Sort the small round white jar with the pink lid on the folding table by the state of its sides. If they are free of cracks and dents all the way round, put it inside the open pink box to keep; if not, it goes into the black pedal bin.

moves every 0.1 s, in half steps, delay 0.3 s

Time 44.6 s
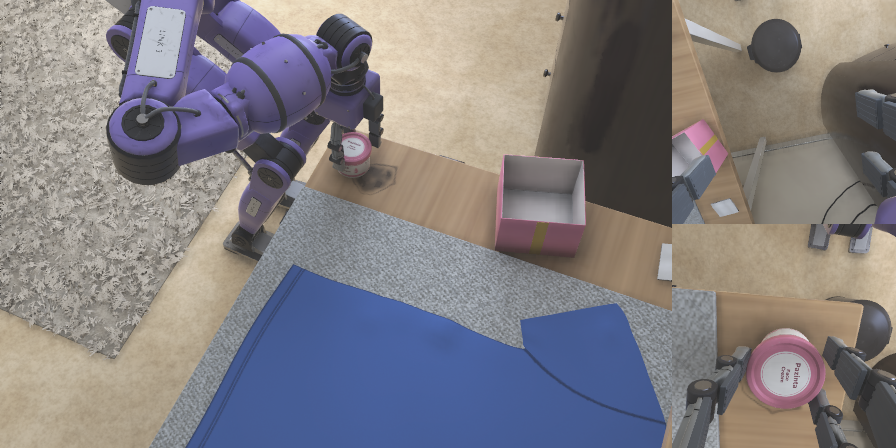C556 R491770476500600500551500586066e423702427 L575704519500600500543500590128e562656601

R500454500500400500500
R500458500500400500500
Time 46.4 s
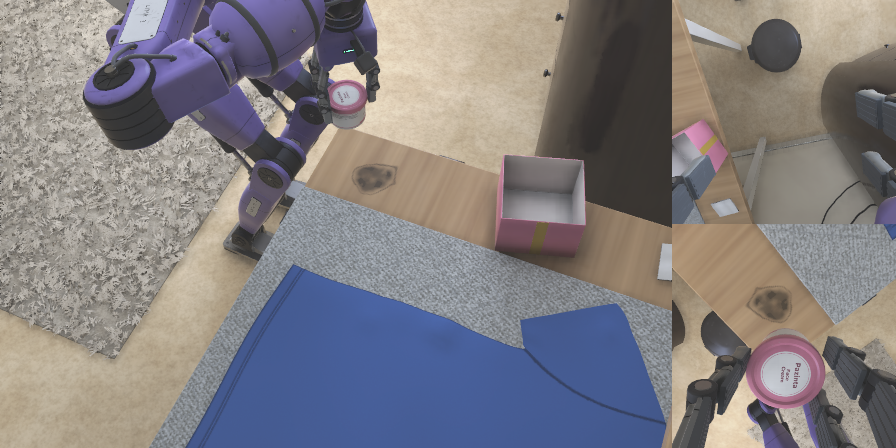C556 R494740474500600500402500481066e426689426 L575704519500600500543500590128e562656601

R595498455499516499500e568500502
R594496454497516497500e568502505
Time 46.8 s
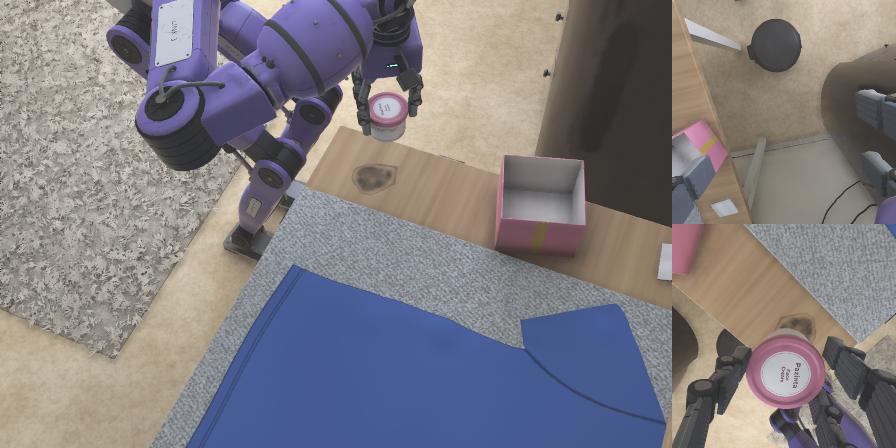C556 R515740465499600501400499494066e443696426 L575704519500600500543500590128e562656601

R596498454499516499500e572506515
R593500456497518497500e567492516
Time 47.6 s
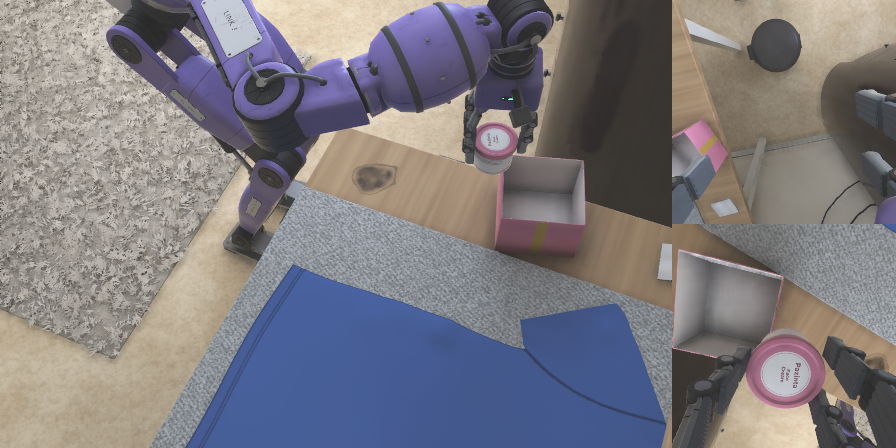C556 R553741447499600500401499515066e474697434 L575704519500600500543500590128e562656601

R540512482
hold
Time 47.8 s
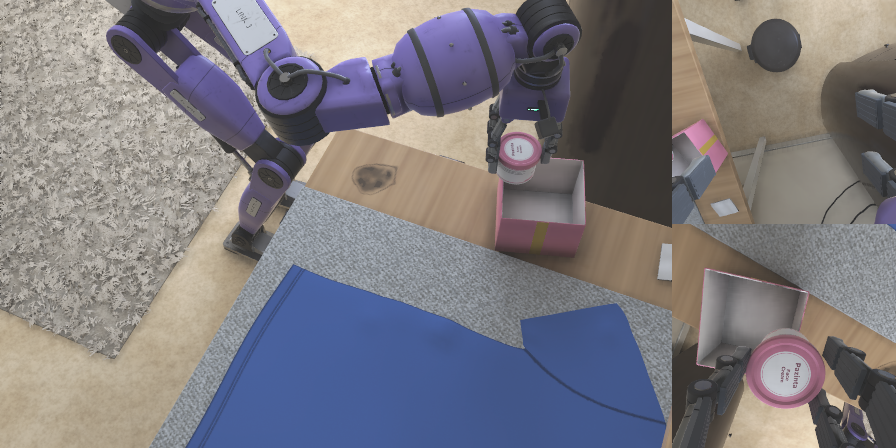C556 R563743442499600501401499516066e481698437 L575704519500600500543500590128e562656601

hold
hold
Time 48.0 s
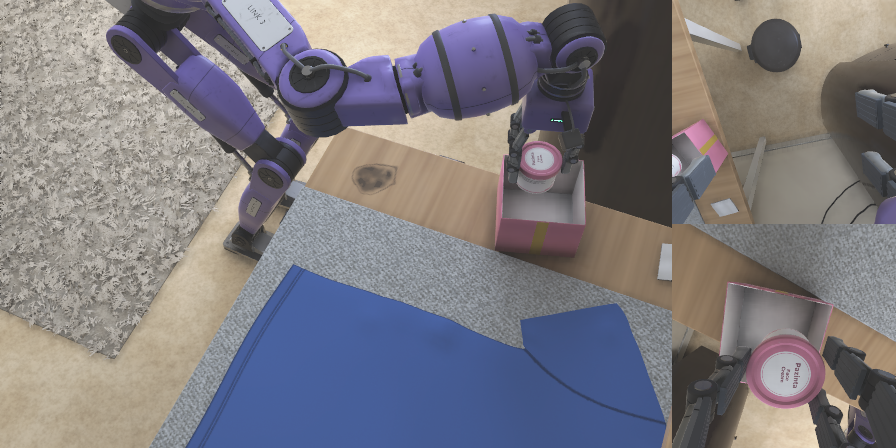C556 R567745440499600501401499516066e485698440 L575704519500600500543500590128e562656601

hold
R503534500501498499500
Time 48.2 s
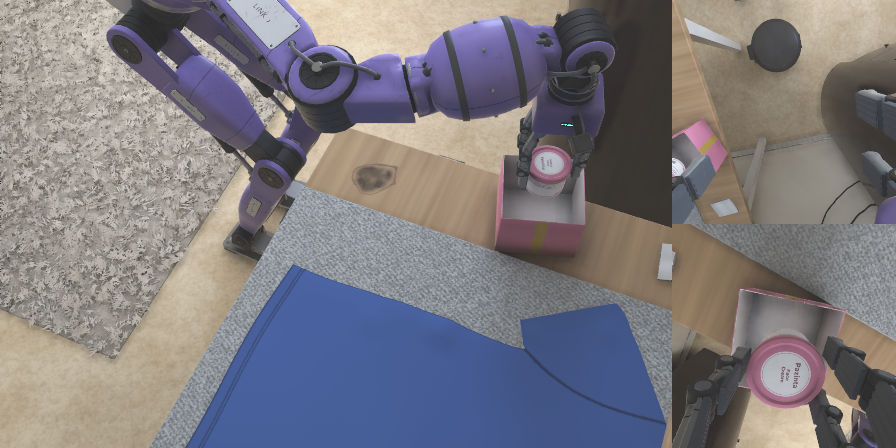C556 R568745440500600500401500516066e485698440 L575704519500600500543500590128e562656601

R501566501
R501580501
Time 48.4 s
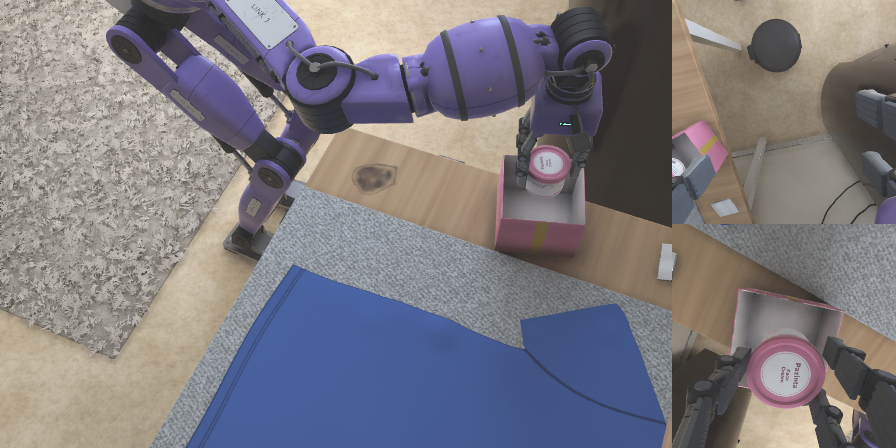C556 R568745440500600500401500516066e485698440 L575704519500600500543500590128e562656601

R503574500
R501574501
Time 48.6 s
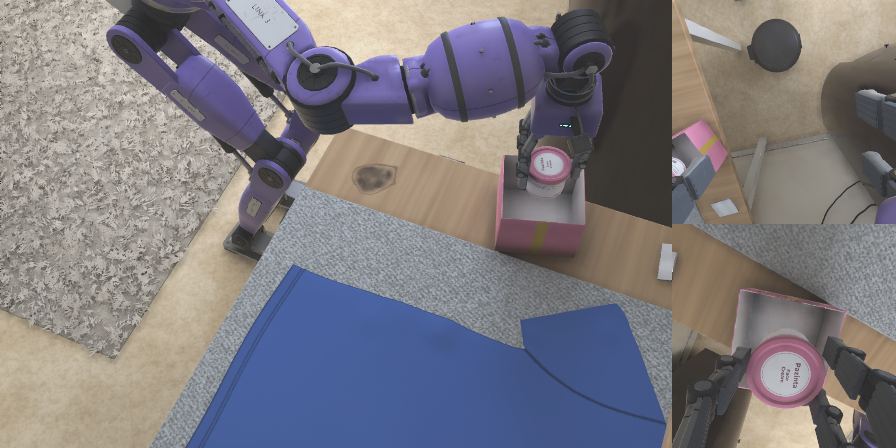C556 R568750440500600500401500515066e484702440 L575704519500600500543500590128e562656601

R500568500e497524503
R500552500
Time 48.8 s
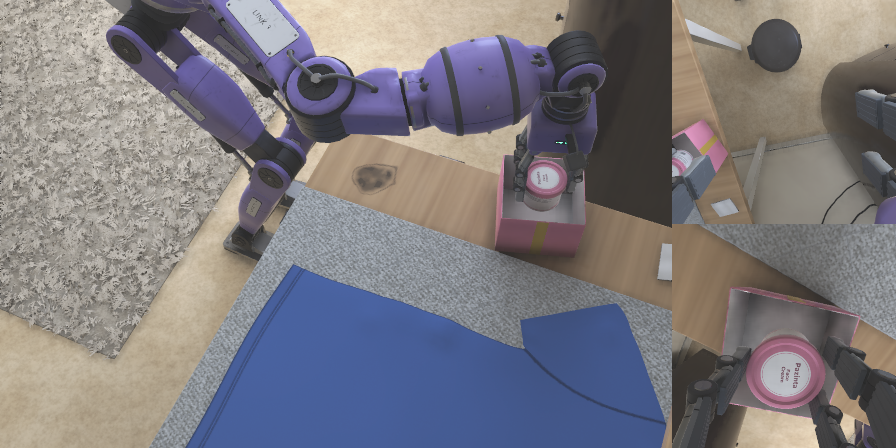C556 R568761440500600500401500515066e484706440 L575704519500600500543500590128e562656601

R500532500
R499514501
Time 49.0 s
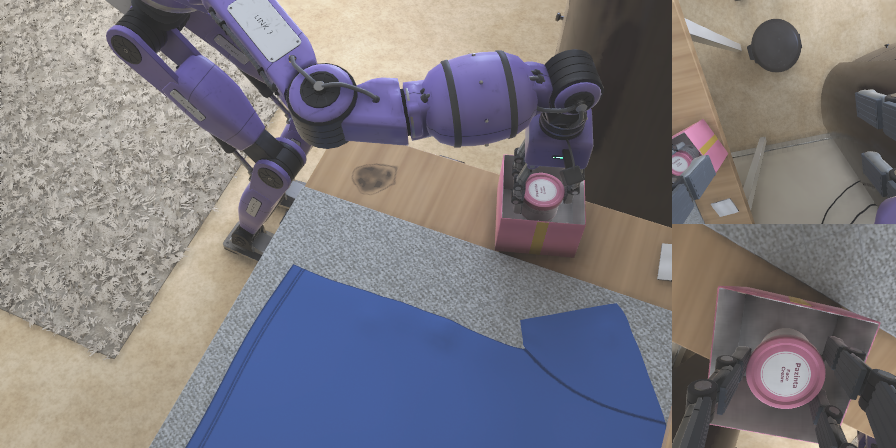C556 R568767440500600500401500515066e484709441 L575704519500600500543500590128e562656601

hold
hold
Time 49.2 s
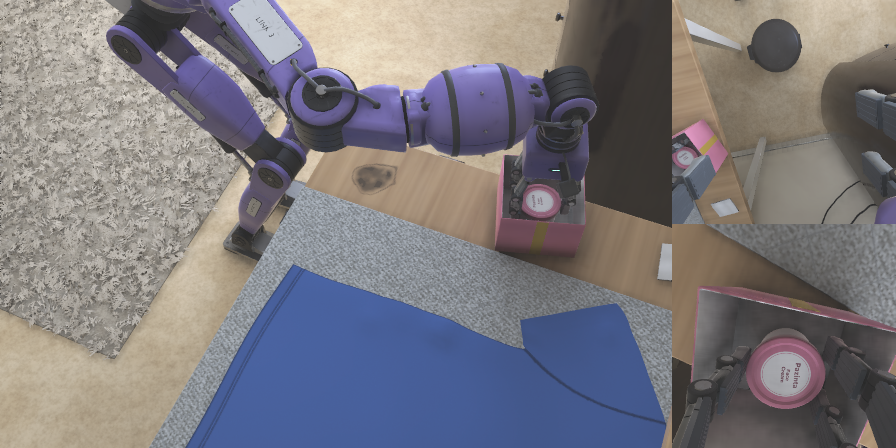C556 R568772440500600500401500515066e484711441 L575704519500600500543500590128e562656601

hold
R500502500500500500510
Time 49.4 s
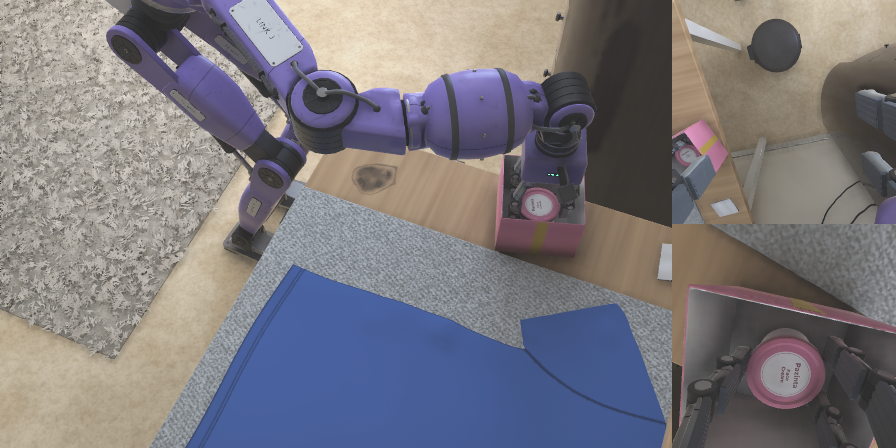C556 R568773440500600500401500515066e484711441 L575704519500600500543500590128e562656601

hold
hold
hold
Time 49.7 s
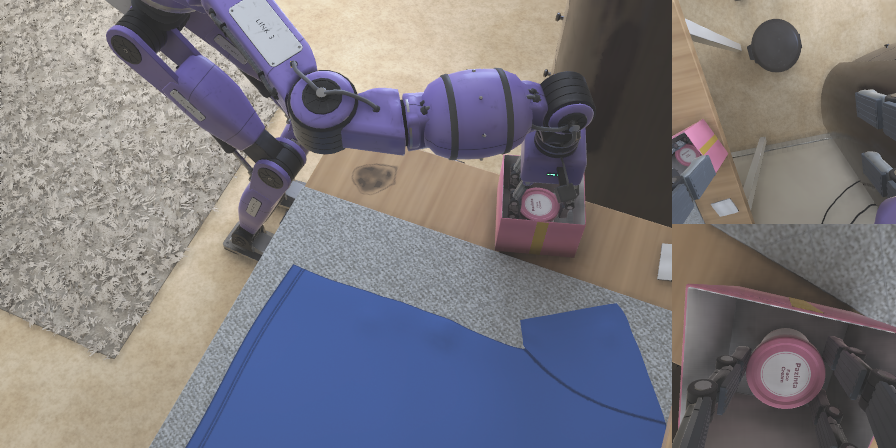C556 R568773440500600500401500516066e484711441 L575704519500600500543500590128e562656601

hold
hold
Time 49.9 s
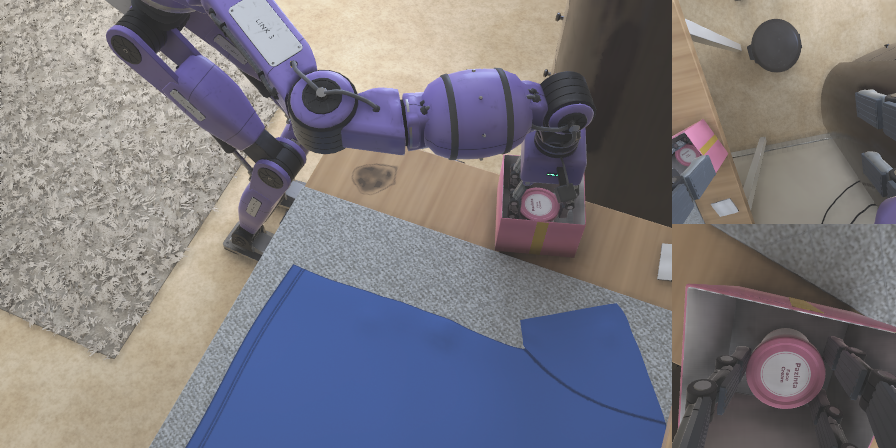C556 R568773440500600500401500515075e484711441 L575704519500600500543500590128e562656601

R500474500
R500432500
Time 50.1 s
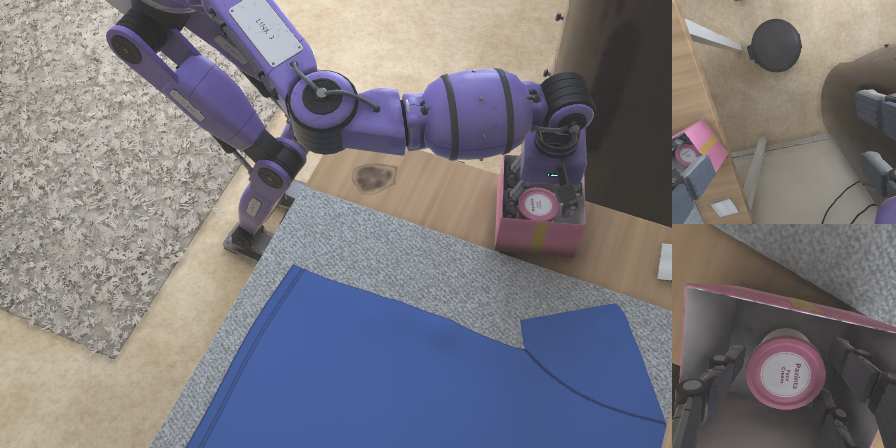C556 R568773440500600500401500515076e483711441 L575704519500600500543500590128e562656601

R500402500
R500396500
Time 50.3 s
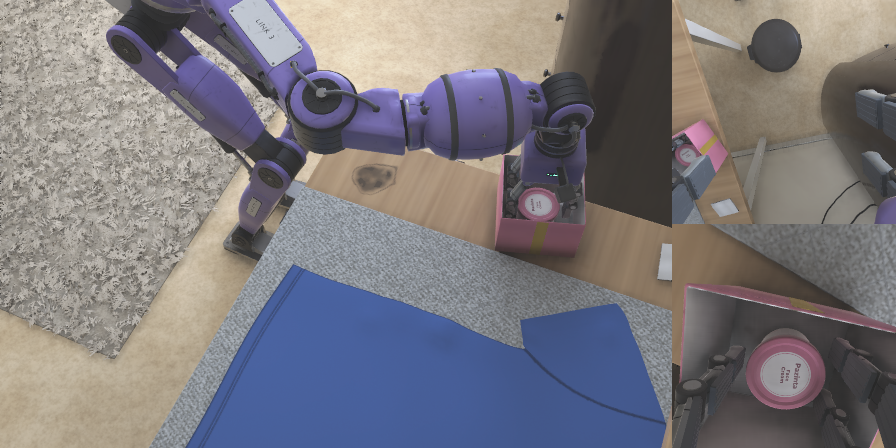C556 R568769440501600500401500515076e483710441 L575704519500600500543500590128e562656601

R496398504500500500508
R490402512
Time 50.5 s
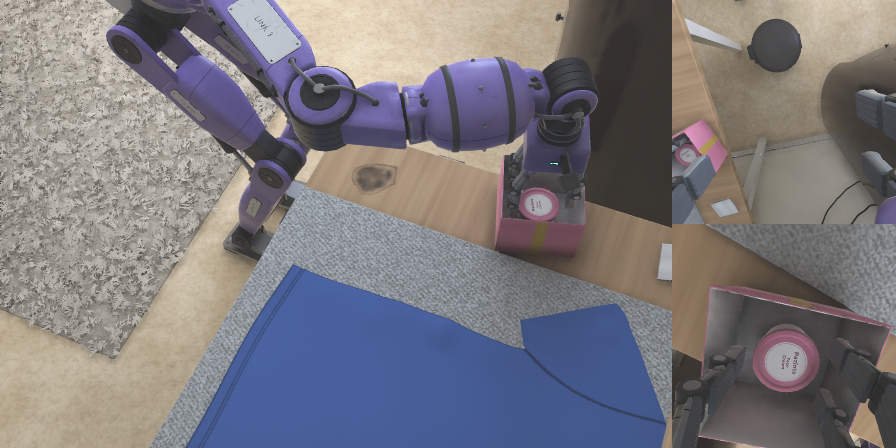C556 R568758440501600500401501516076e484706440 L575704519500600500543500590128e562656601

R479404522501500501524e493454493
R469406531e483442488
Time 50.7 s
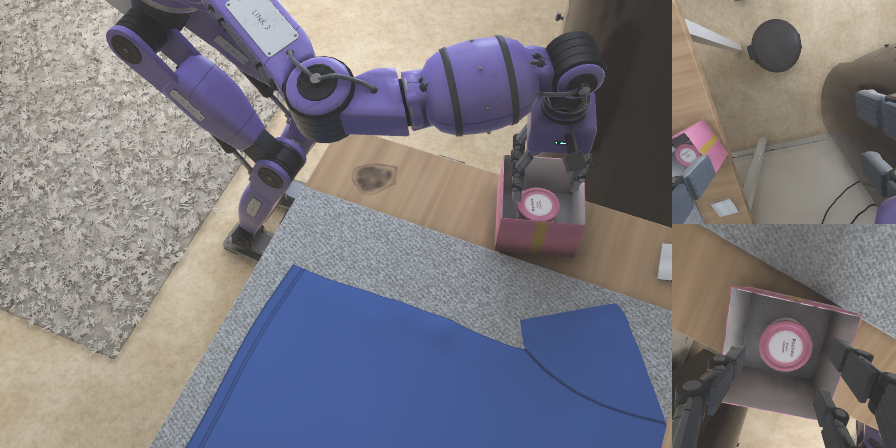C556 R568749441501600500401501516076e484701439 L575704519500600500543500590128e562656601

R471430527e485450490
R485470514e493476496
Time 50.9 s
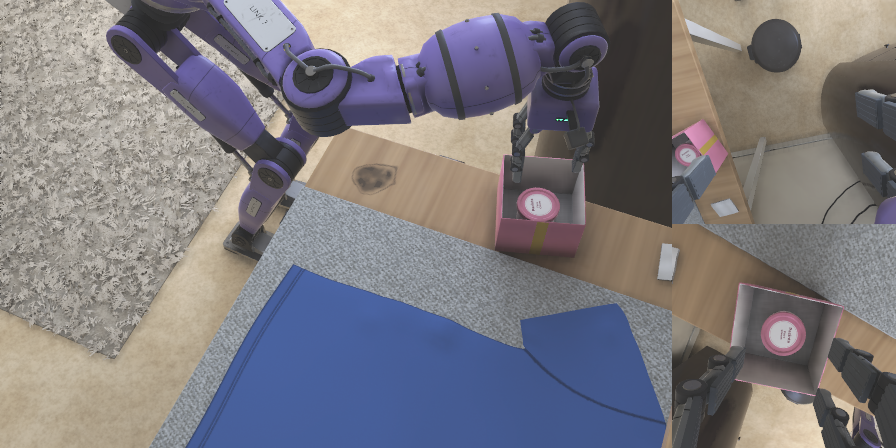C556 R565736444501600500401501516090e483696438 L575704519500600500543500590128e562656601

hold
hold
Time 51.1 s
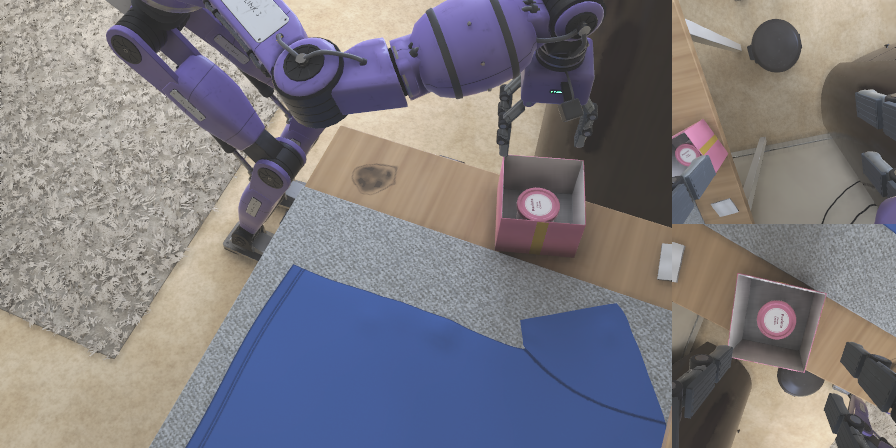C556 R562730446501600500401501516100e481690437 L575704519500600500543500590128e562656601

hold
hold
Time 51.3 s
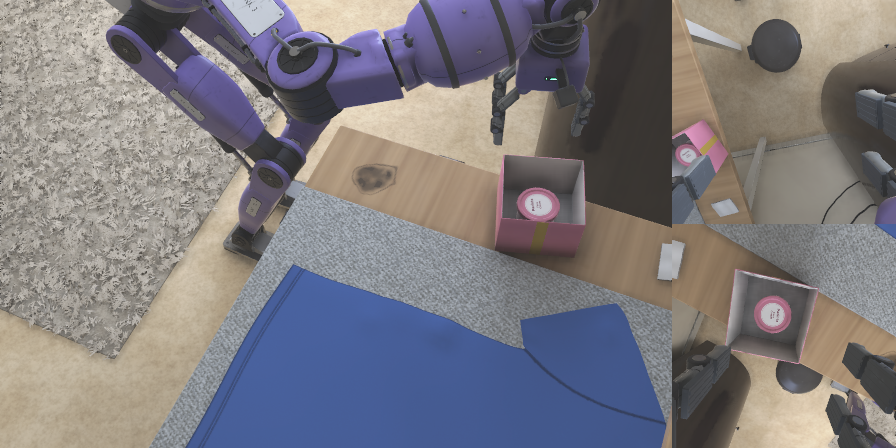C556 R562729447501600500401501516100e481690437 L575704519500600500543500590128e562656601

hold
hold
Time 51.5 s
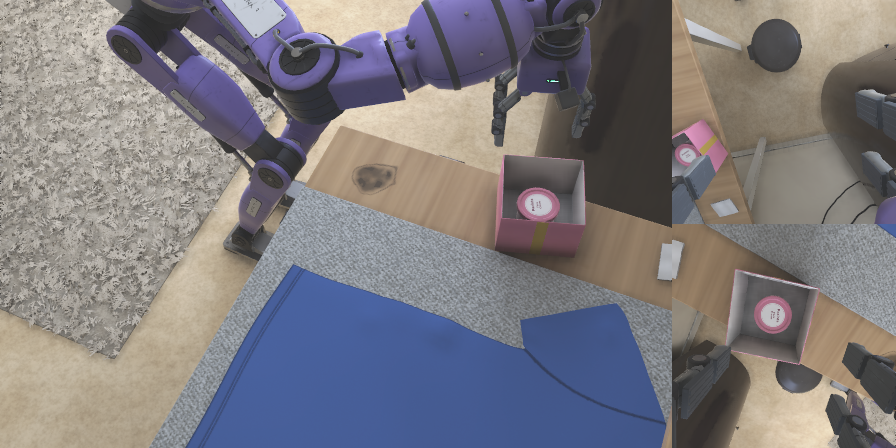C556 R562729447500600501401500516100e481690437 L575704519500600500543500590128e562656601

hold
hold
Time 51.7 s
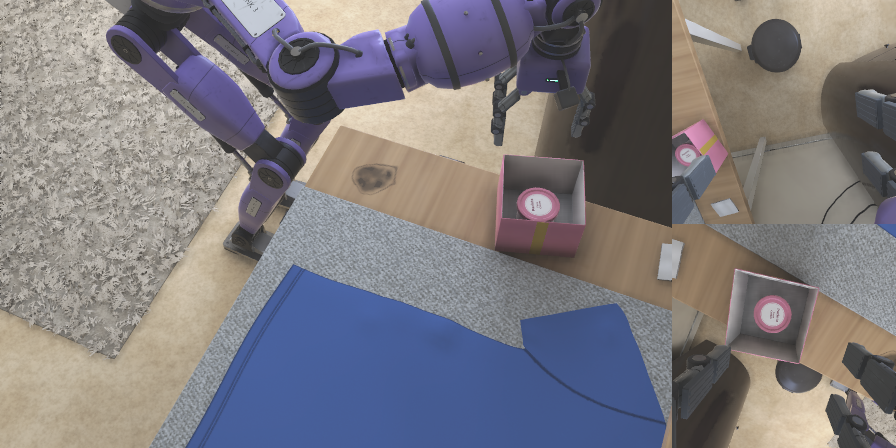C556 R562729447500600501401500516100e481690437 L575704519500600500543500590128e562656601

hold
hold
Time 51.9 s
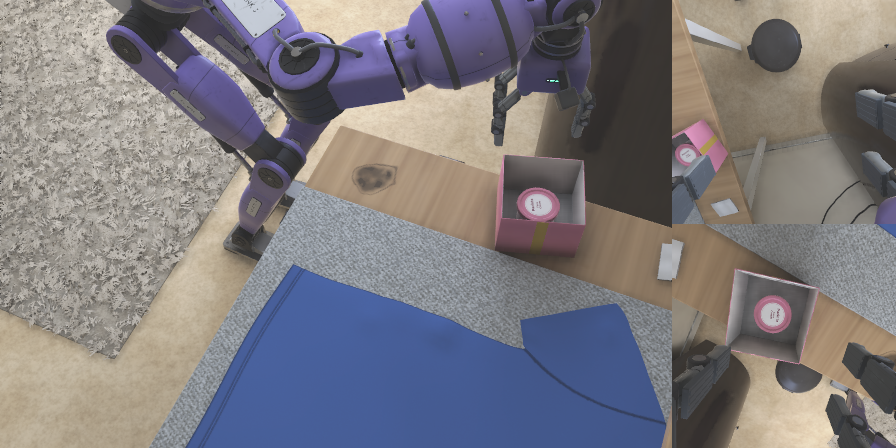C556 R562729447500600501401500515100e481690437 L575704519500600500543500590128e562656601

hold
hold
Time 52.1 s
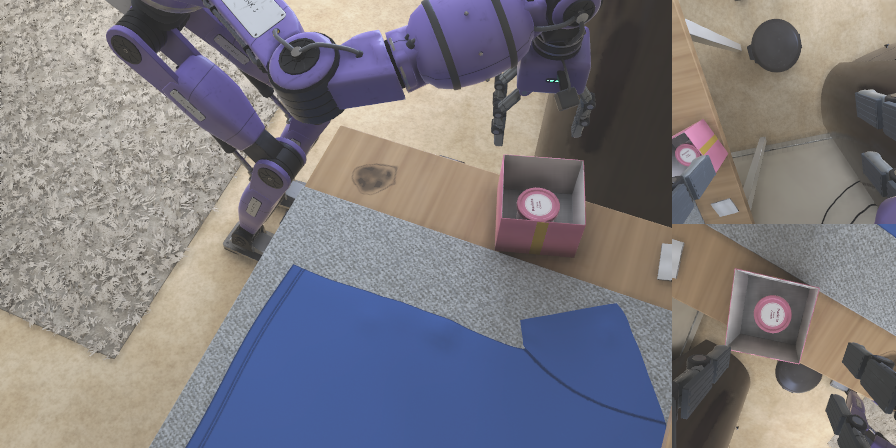C556 R562729447500600501401500516100e481690437 L575704519500600500543500590128e562656601

hold
hold
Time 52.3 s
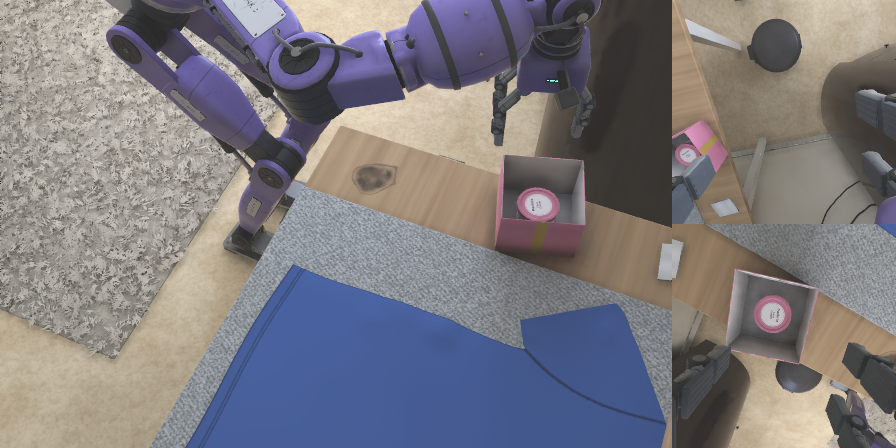C556 R562729447500600501401500516100e481690437 L575704519500600500543500590128e562656601

hold
hold
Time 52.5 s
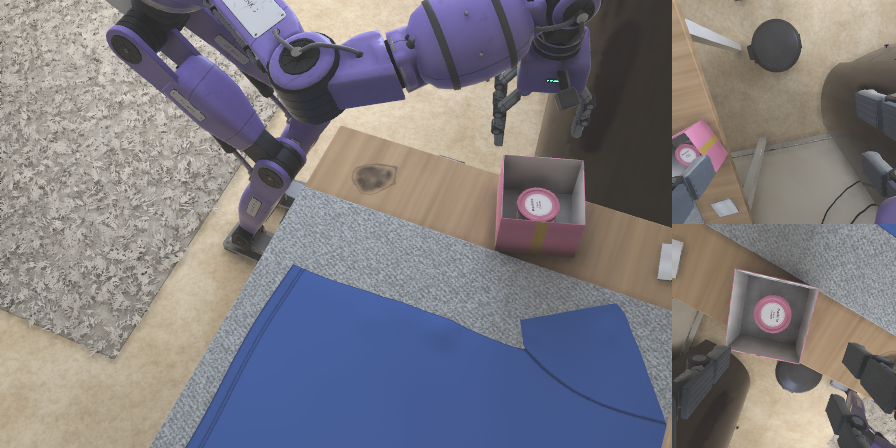C556 R562729447500600501401500515100e481690437 L575704519500600500543500590128e562656601

done
